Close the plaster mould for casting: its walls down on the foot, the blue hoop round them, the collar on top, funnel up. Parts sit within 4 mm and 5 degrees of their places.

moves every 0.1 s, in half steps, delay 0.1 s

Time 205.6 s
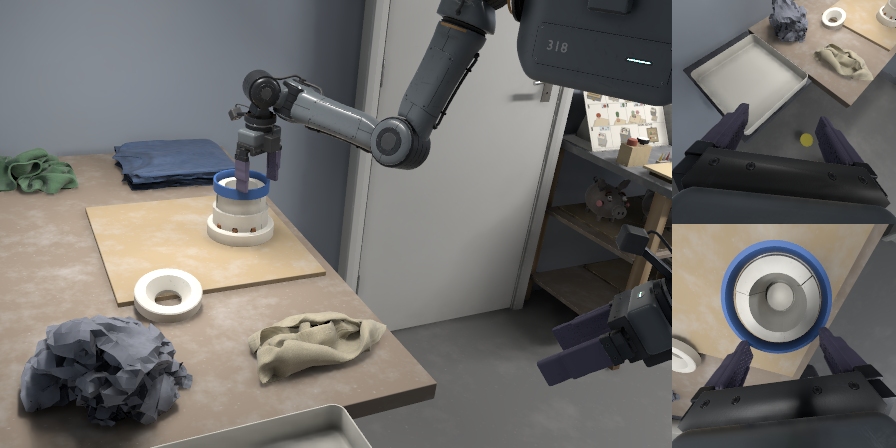C524 R467644614500600500557500582093e540600576 L569608415430567525546514588094e682538431

R502532498
R502534498
R504534499
R504534499500502500500
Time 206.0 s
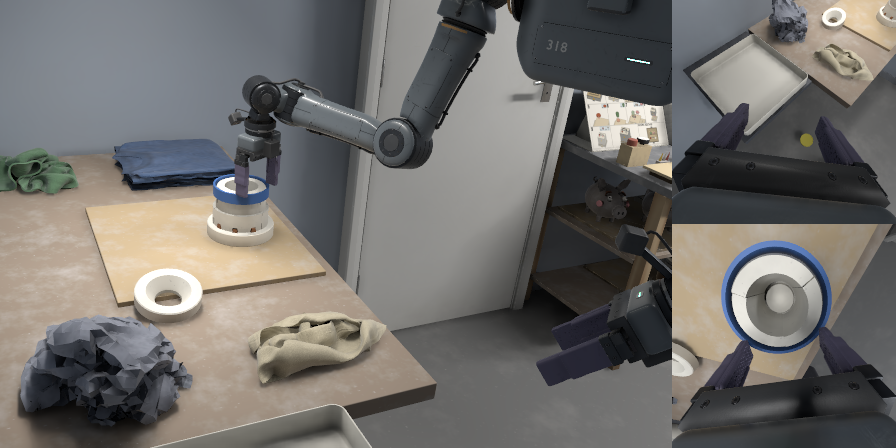C524 R467648614500600500557500582093e542601579 L569608415430567525546514588094e682538431

R502528498
R500520500
R500516500
hold
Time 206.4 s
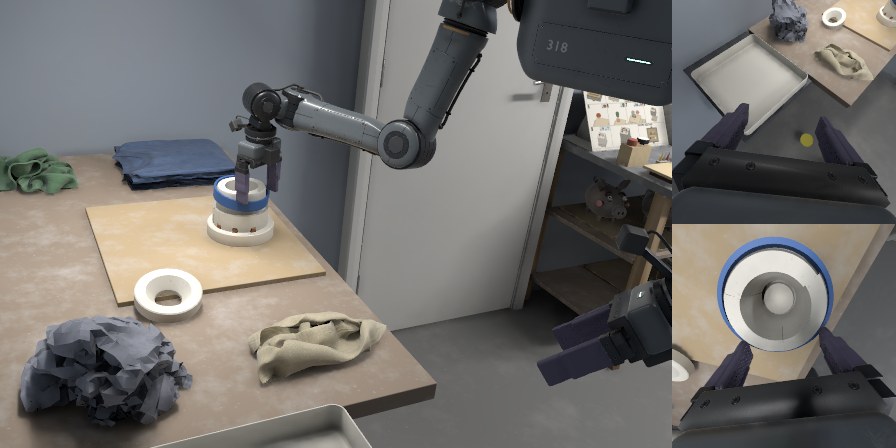C524 R468650614500600501558500582093e544602581 L569608415430567525546514588094e682538431

hold
R500494500
R498472500
R489456507
R476454517
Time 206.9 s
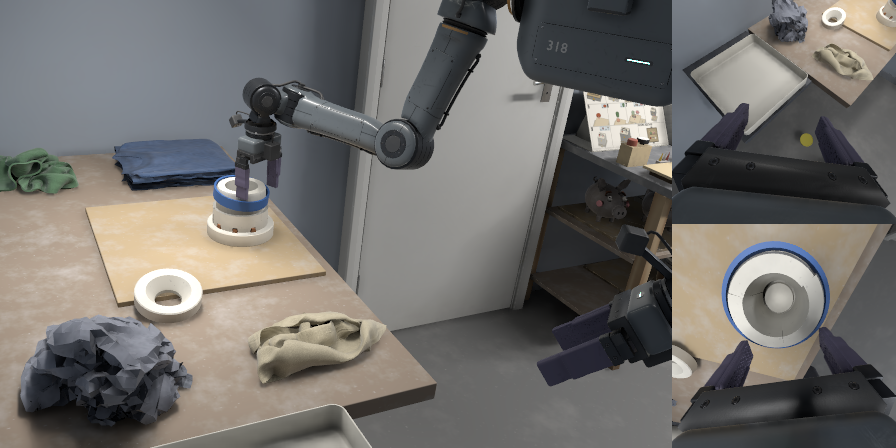C524 R467645615500600500558500582093e540601577 L569608415431567525546514588094e682539431

R453470534
R433490548
R429500551
R438506546
